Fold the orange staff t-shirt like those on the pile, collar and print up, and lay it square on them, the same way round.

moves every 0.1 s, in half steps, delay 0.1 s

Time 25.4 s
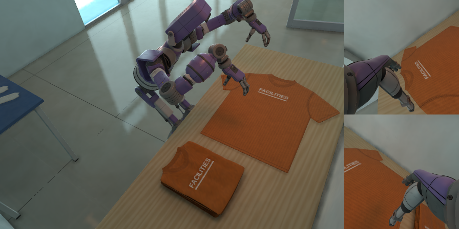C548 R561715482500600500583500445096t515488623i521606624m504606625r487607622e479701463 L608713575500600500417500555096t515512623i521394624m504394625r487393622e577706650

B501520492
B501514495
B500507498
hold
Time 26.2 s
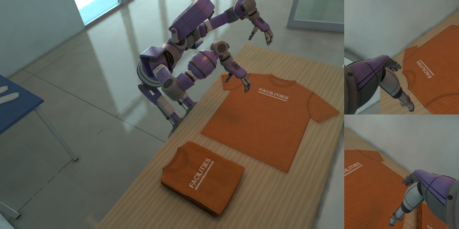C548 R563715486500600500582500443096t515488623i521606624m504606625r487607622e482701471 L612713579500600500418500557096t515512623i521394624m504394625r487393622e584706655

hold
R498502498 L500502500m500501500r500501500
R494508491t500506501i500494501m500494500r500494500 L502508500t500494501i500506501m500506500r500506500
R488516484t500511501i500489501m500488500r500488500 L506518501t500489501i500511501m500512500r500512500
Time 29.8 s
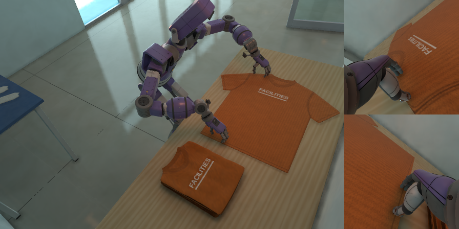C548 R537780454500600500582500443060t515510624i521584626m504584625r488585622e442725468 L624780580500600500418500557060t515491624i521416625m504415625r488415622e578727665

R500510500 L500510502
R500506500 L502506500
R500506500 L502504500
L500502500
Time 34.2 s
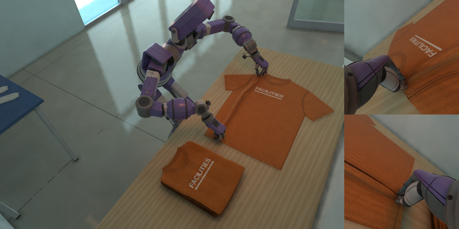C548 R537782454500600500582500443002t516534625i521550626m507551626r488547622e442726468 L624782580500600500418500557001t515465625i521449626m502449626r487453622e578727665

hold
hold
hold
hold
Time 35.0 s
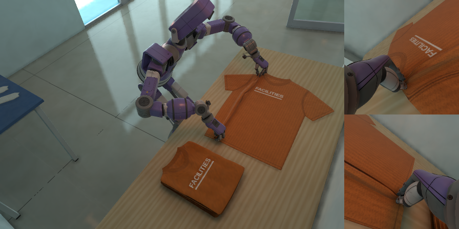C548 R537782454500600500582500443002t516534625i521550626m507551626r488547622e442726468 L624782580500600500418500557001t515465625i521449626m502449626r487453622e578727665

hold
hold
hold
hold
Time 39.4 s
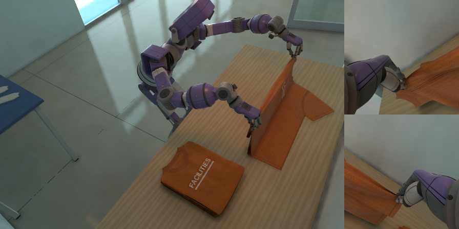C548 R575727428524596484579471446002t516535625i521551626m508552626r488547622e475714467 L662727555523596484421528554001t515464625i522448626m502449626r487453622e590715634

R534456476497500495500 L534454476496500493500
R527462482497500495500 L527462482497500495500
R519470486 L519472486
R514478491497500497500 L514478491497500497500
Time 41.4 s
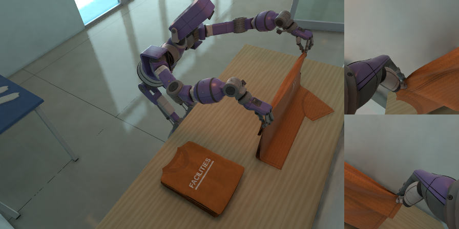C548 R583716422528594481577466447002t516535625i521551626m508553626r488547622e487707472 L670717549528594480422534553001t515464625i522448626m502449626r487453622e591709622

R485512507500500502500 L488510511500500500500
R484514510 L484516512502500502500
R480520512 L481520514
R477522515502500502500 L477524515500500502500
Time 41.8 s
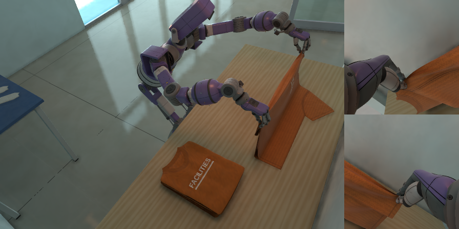C548 R580719424527594481578467446002t516535625i521551626m508553626r488547622e483709470 L667719551528594481422533553001t515464625i522448626m502449626r487453622e591709626

R471528519 L472528520500500502500
R468530521 L468530523503500503500
R462536523501500504500e450510488 L465536526
R462538523503500503500 L464538524501500504500
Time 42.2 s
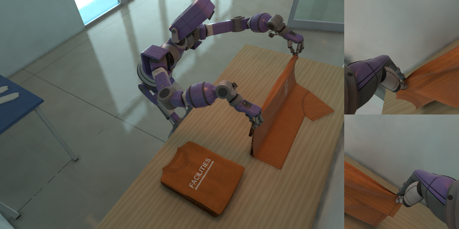C548 R574726429526595482578468446002t516535625i521551626m508553626r488547622e475713467 L661726556526595483422532554001t515464625i522448626m502449626r487453622e590713635

R462540525503498503500 L463540527501500504500
R460542525503498503500 L461542529503500503500
R459540527503500503500 L461542529
R459542527503500503500 L461542527503502503500
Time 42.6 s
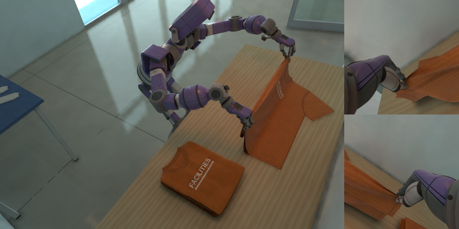C548 R565734434524596483579470446002t516535625i521551626m508553626r488547622e464716466 L653734562525596484421529554001t515464625i522448626m502449626r487453622e588718645

R458542525503500503500 L461542527
R460542525503500503500 L461540527503500503500
R461540527503500503500 L461540527501500504500
R461540527503500503500 L461540527501500504500
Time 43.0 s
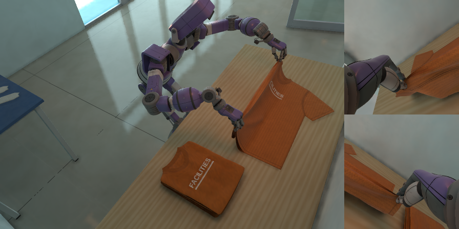C548 R557743440522596485579473445002t516535625i521551626m508553626r488547622e454719466 L644743567523596485421527555001t515464625i522448626m502449626r487453622e584721654

R460540525503500503500 L461540529503500503500
R458542525503500503500 L461540529503500503500
R460540525503500503500 L463540527503500503500
R461538527 L463540527503500503500
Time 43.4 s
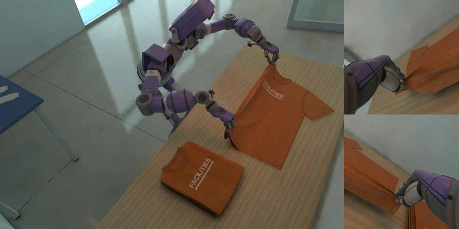C548 R548752446520597486580476445002t516535625i521551626m508553626r488547622e445721467 L636752573521597486420525555001t515464625i522448626m502449626r487453622e580722663

R461538527503500503500 L461540527503500503500
R462538525 L461538527501500504500
R462538525503498503500 L463538527501500504500
R462536525503498503500 L462536525503500503500
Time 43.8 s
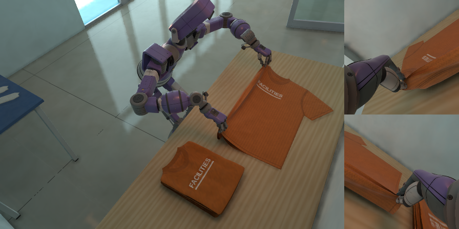C548 R540761451518598487580478444002t516535625i521551626m508552626r488547622e436721469 L627760579518597487419522555001t515464625i522448626m502449626r487453622e575722670

R462534525503500503500 L462536525503500503500
R462534525 L463534527503500503500
R464532524503500503500 L464532524503500503500
R464532524503500503500 L464532524503500503500
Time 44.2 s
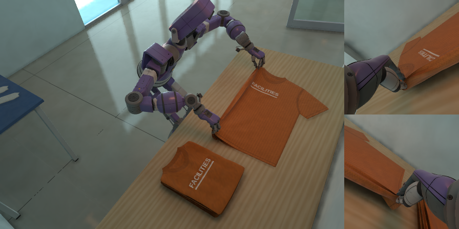C548 R532768457516598489581480444002t516535625i521551626m508552626r488547622e429721471 L619768585516598489419520555001t515465625i522448626m502449626r487453622e571721676

R466530522503500503500 L466530524501500504500
R464530524503500503500 L466528524501500504500
R468526523t505543477 L468524521503500503500
R471522519501500504500 L471522519
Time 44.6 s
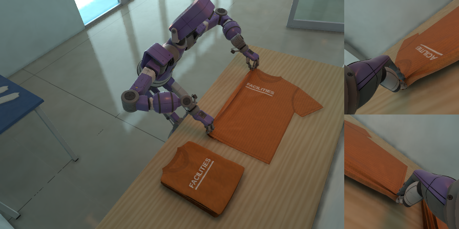C548 R524774462514599491581483444002t516535625i521551626m508552626r488547622e423719474 L612774590514599490419517556001t515465625i522448626m502449626r487453622e566720680

R475518516 L475520518
R479514515503500503500 L481514514501500504500
R482512512 L482512512
R486510509 L486510509502500502500
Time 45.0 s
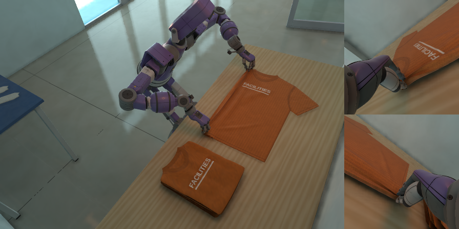C548 R519778465512599492581486444002t516535625i521551626m508552626r488547622e420718476 L607778593512599491418515556001t515465625i522448626m502449626r487453622e563718683

R489508506 L490508508
R491506506 L491506506
R495504503500500502500 L495504503500500502500
hold
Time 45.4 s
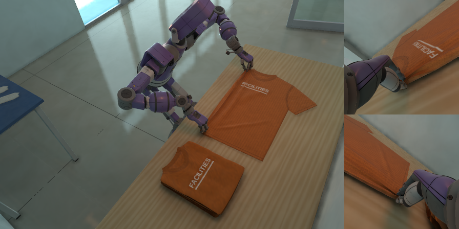C548 R517779467512599492581486444002t516535625i521551626m508552626r488547622e418717476 L605779595512599492418514556001t515465625i522448626m502449626r487453622e562717684

hold
hold
hold
hold
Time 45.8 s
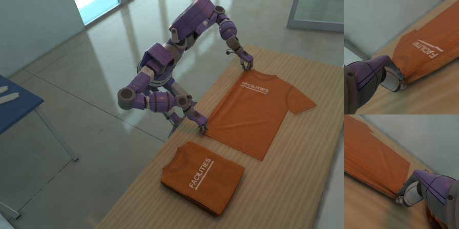C548 R517780467511599492581487444002t516535625i521551626m508552626r488547622e418717476 L605780595511599492418514556001t515465625i522448626m502449626r487453622e562717684

hold
hold
hold
hold
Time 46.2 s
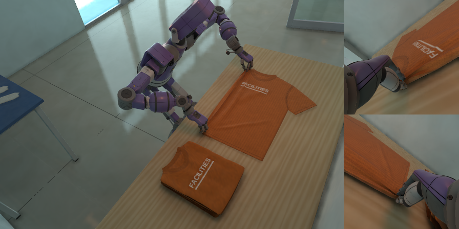C548 R517780467511599492581487444002t516535625i521551626m508552626r488547622e418717476 L605780595511599492418514556001t515465625i522448626m502449626r487453622e562717684

hold
hold
hold
hold
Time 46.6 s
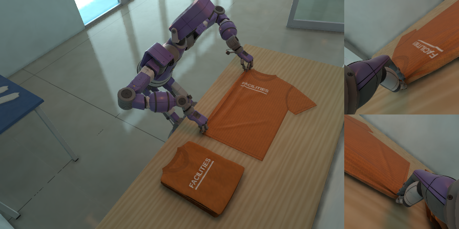C548 R517780467511599492581487444002t516535625i521551626m508552626r488547622e418717476 L605780595511599492418514556001t515465625i522448626m502449626r487453622e562717684

hold
hold
hold
hold
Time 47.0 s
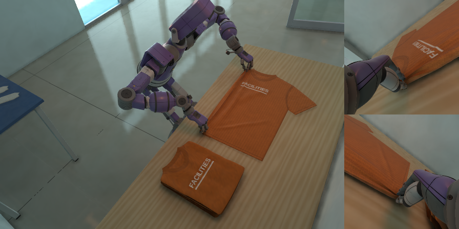C548 R517780467511599492581487444002t516535625i521551626m508552626r488547622e418717476 L605780595511599492418514556001t515465625i522448626m502449626r487453622e562717684

R498498500 L498500502t505457477
R497498503t503531486i498485493m497493495r499508501 L497498503t503469486i498515493m502503497r499493501
R497498503t500502497i500512501m497513499r499520502 L497498503t500499498i500489501m501485500r498476502
R497500503t499477500i499527501m499526500r498534500 L497498503t500522499i499474500m501475500r499467501
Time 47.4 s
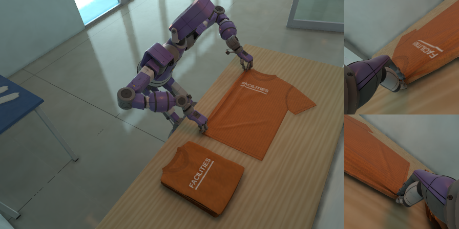C548 R516779467511599492581486444002t516536625i522552626m506554626r487551623e418717477 L604779595511599492418514556002t516464625i522447626m502446626r487449622e562717684

R497498503t499470500i499528499m499529499r500527500 L497498503t499530500i499473500m501475500r501472499
R497498503i499522498r502514498 L497498503t499528500i499478498m502482500r502485498
R497498503t500489499i500512498m499509499r502507498 L497498503t500512499i500488498m501489499r501493498
R497498503 L495498503t500502500i500495499m501495500
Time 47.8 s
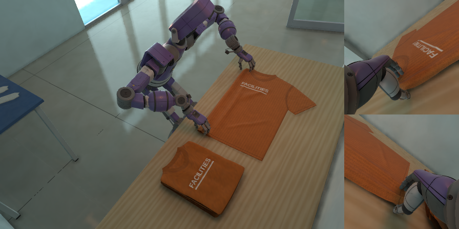C548 R515779468511599492581487444060t515508624i521583625m504584625r488581622e417716477 L603779596511599492418514556059t515492624i521417625m504418625r487417622e561716685

R497498503t500501500i500502500 Lm500498500
R496496501 L496496501
R496490501 L498490500
R498484500 L498484500
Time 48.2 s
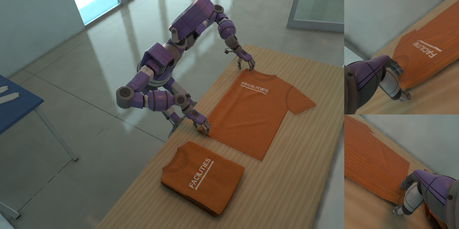C548 R515778468511599492581487444061t515509624i521585625m504584625r488584621e416716478 L603778596511599492418514556060t515491625i521415625m504416625r487415621e560715685

R502476500502500502500 L502476500500500502500
R505468497 L505468497
R509466494 L509466494502500502500
R513468493500500502500 L512468491502500502500
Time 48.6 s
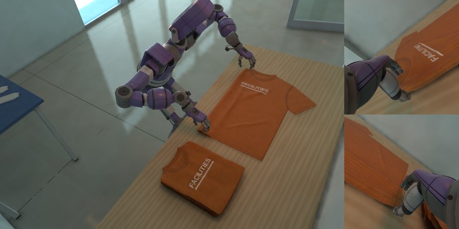C548 R515773468510599493582488443061t515509624i521585625m504584625r488584621e416715478 L603773596510599493418513556060t515491625i521415625m504416625r487415621e560714686

R518472490503500503500 L516472488503500503500
R521476485 L522474487
R525478482500500502500 L527478482
R528480480500500502500 L529480481500500502500
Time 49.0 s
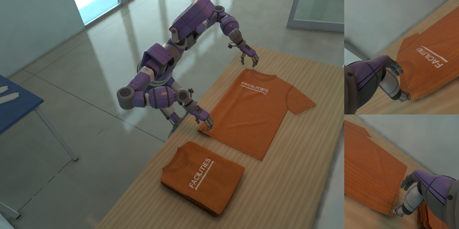C548 R519767465509599494582490443061t515509624i521585625m504584625r488584621e419716476 L607767593508599494418510556060t515491625i521415625m504416625r487415621e562716684

R527484482 L525486482
R520490488500500502500 L520492488502500502500
R509496494 L511494494
hold
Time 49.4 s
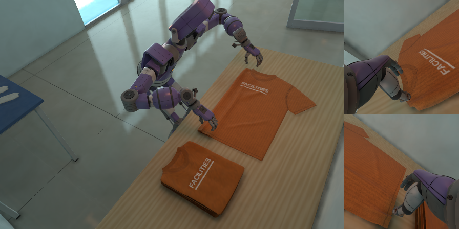C548 R524764462507600495582491443061t515509624i521585625m504584625r488584621e424718473 L612764590507600495418508556060t515491625i521415625m504416625r487415621e567719679

L500500500
R500500500
R503500497 L502500498
R516498490 L514500489
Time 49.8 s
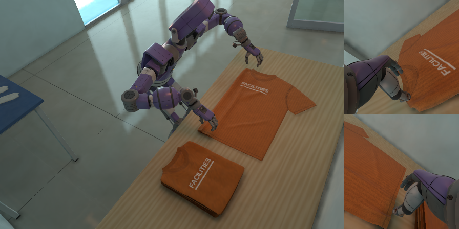C548 R524764462507600495582491443061t515509624i521585625m504584625r488584621e425718473 L612764590507600495418508556060t515491625i521415625m504416625r487415621e568719679

R533498481 L532498479
R552496468502500502500 L552496464500500502500
R566496457 L564494455
R577496450500500502500 L574496447500500502500
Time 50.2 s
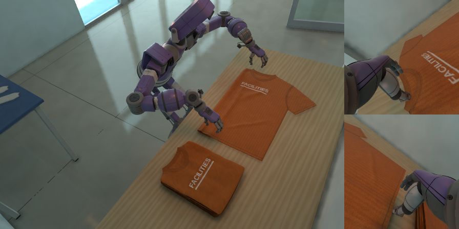C548 R532763457506600496582493443061t515509624i521585625m504584625r488584621e432721470 L620763584506600496418507556060t515491625i521415625m504416625r487415621e572722674

R581498450500500502500 L580498444502500502500
R580502452500500502500 L576502447
R574506453500500502500 L571506452502500500500e534510429
R564510457500500502500 L564510455
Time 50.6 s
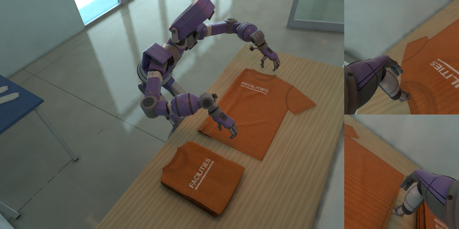C548 R549763446504600497582495443061t515509624i521585625m504584625r488584621e450726467 L636763573504600497418505556060t515491625i521415625m504416625r487415621e582728658

R557514463 L557512461500500500500
R550520467500500502500 L550518467500500502500
R547522469 L547522469502500502500
R539524473500500502500 L539526473
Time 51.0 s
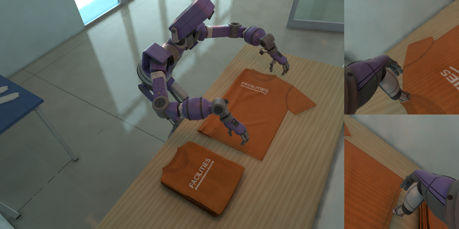C548 R561766438502600499582497443061t515509624i521585625m504584625r488584621e465728467 L648766564502600498418503557060t515491625i521415625m504416625r487415621e587730644

R530528479 L530528479502500500500
R525534484 L525532484500500502500
R520538488500500502500 L520538488
R514538489 L514538491
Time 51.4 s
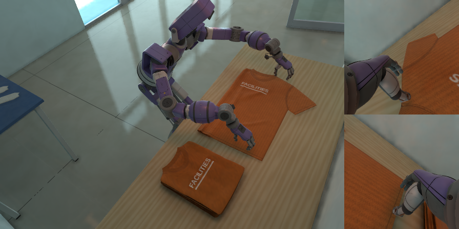C548 R567773434501600499582499444061t515509624i521585625m504584625r488584621e474730469 L654773560501600499418501557060t515491625i521415625m504416625r487415621e589732635

R509534494 L509534494502500500500
R503528497500500500500 L503528497502500502500
R500520500 L500520498
R500516500 L500514500
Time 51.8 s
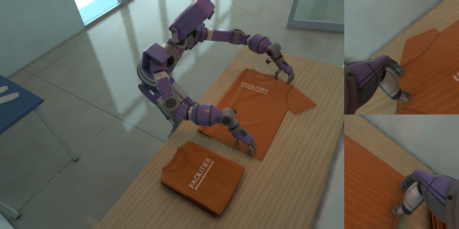C548 R569780433500600500583500444061t515509624i521585625m504584625r488584621e477733470 L656780559500600500418500557060t515491625i521415625m504416625r487415621e588734631

R500512500 L500512500
R500508500 L500510500
R500506500 L500506500
hold
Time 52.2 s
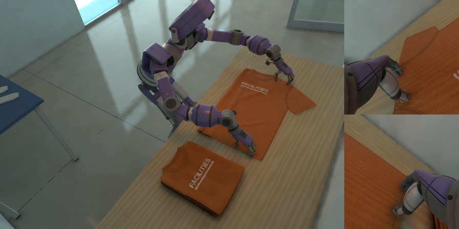C548 R569782433501600500583499444061t515509624i521585625m504584625r488584621e477734470 L656782559500600500418500557060t515491625i521415625m504416625r487415621e588736631

R500504500500500502500
Rm500500501
hold
Rt500503500i500497500m500498500r500497500 Lt500498500i500503500m500503500r500503500
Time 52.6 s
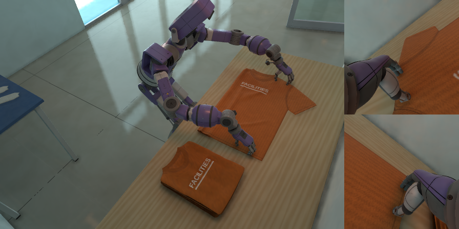C548 R569782433500600500583500444061t515509624i521585625m504584625r488584621e478734470 L656782559500600500418500557060t515491625i521415625m504416625r487415621e588736631

R498506500t500505500i500494500m500495500r500495500 L498504502t500496500i500505500m500505500r500505500
R497508503 Li500505500m500505500r500505500
R495508503t500505500i500495500m500495500r500495500 L497504503t500496500i500505500m500505500r500505500
R495508503t500505500i500495500m500495500r500495500 L497506503t500496500i500505500m500505500r500505500
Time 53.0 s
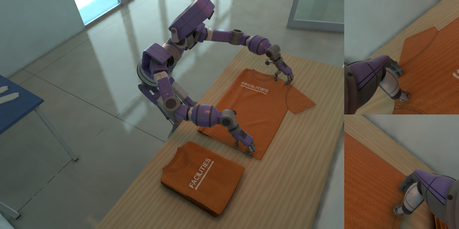C548 R569782433500600500583500444053t514512624i521580625m504580625r488580621e478734470 L655782559500600500418500557054t515489625i521419625m504420625r487420621e588736631

R495508503i500495500m500495500r500495500 L497506503t500496500i500505500m500505500r500505500
R494508501t501504500i500495500m500495500r500495500 L497506503t500496500i500505500m500505500r500505500
R494508501t501504500i500495500m500496500r500496500 L497506503t500496500i500505500m500505500r500504500
R495508503t500505500i500496500m500496500r500496500 L497506503t501495500i500505500m500505500r500505500
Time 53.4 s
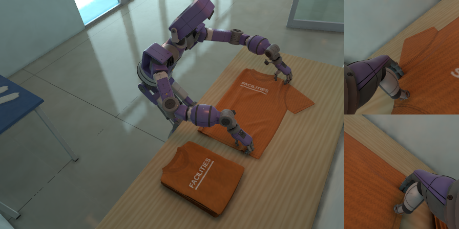C548 R568782434500600500583500444044t515515624i521574625m504574625r488574621e476734470 L654782560500600500418500557045t514485625i521424625m504426625r487426621e588736632

Ri500496500m500496500r500496500 Lt501495500i500505500m500505500r500504500
R497508503t500505500i500496500m500496500r500496500 L498506502t501495500i500505500m500505500r500504500
R495508503i500496500m500496500r500496500 L497506503t500494500i500505500m500505500r500504500e502494508
Rt501505500i500495500m500496500r500496500 L497506503i500505500m500505500r500504500
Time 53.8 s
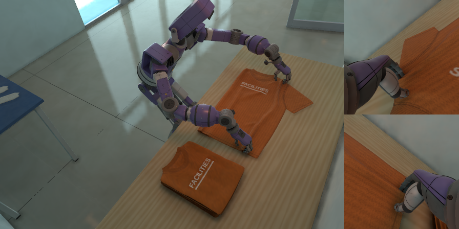C548 R567782434500600500583500444036t514519624i521570625m504570625r488569621e475734470 L654782560500600500418500557035t515481625i521430625m504432625r487431621e588736633

R494508501t501505500i500495500m500496500r500496500 L497506503t500494500i500505500m500505500r500504500
Rt501505500i500495500m500496500r500496500 L497506503t501494500i500505500m500505500r500504500
R495508503t500505500i500495500m500496501r500496500 L497506505t501493500i500505500m500505500r500504500
Rt500505500i500495500m500496501r500496500 L497506503t500493500i500505500m500505500r500504500
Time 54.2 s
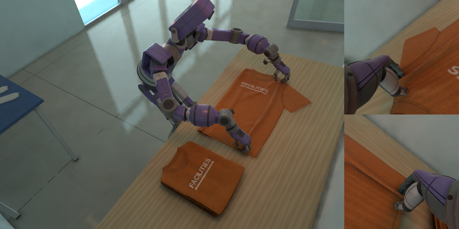C548 R566782435500600500583500444027t515523624i521565625m504565625r488564621e474734469 L653782561500600500418500557024t515476625i521436626m504438626r487436621e588735635

R497508503t500505500i500495500m500496500r500496500 L497506503t500493500i500506500m500506500r500504500
R497508503t500506500i500494500m500495500r500496500 Lt500493500i500506500m500506500r500504500
R495508503t500506500i500494500m500495500r500496500 L498506502t500492500i500506500m500506500r500504500
R494508501t501506500i500493500m500495500r500496500 L497506503t500492499i500506499m500506499r500504500
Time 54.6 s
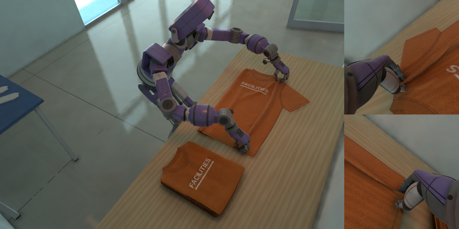C548 R566782435500600500583500444017t514528625i521560626m504560625r488559621e473734469 L652782561500600500418500557011t515470625i521442626m504444626r487441621e588735636

R494508501t501506500i500493500m500495500r500496500 L497506505t500492499i500506499m500506499r500505500
Rt500506500i500493499m500495500r500496500 L497506505t500491499i500506499m500506499r500505500
R495510503t500507500i500492498m500495500r500496500 L497506503t500497499m500506499r500505500
Rt500508500i500493498m500494500r500496500 L497508503i499506499m500502499r500505500
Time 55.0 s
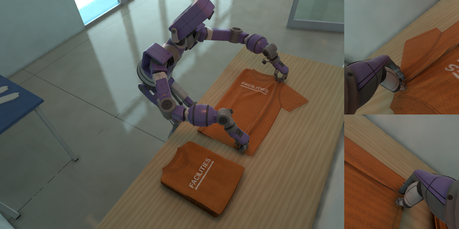C548 R565782436500600500583500444006t515533625i522553626m504554626r488554621e472734469 L651782562500600500418500557004t515466626i522446626m504448627r487447621e588735637

R494510501t500503499m500494499r500495500 L497508503i499507499r500505500
R494510501t500506498i499496499m500498499r500495500 L497508503t501495499m500502499
Rt502522493i498488496m500494497 Lt502480494i499509496m500507497
Rt504536485i497480491m501490495 Lt504466486i498516492m501511495
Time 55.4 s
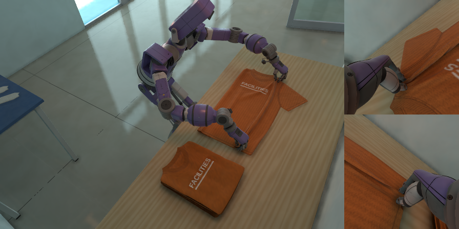C548 R564782436500600500583500444002t515534625i522552626m504551626r488548622e471734469 L651782562500600500418500557003t514468625i521450626m504448626r487452622e587735638

Rt506544477i496474487m501487493 Lt506455476i498522487m501514492
Rt506544476 Lm501515492
Lt506457477i497523488m500515492
hold
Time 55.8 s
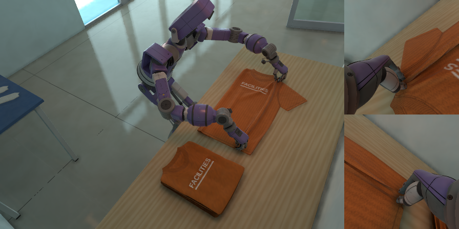C548 R564781437500600500583500444000t515536625i522551626m504552626r488547622e471734469 L650782563500600500418500557001t514465625i521448626m506448626r487452622e587735638

Rt506544476i496474486m501485492
Li498524487
R498508500 L502504502
R498500500 L500498502
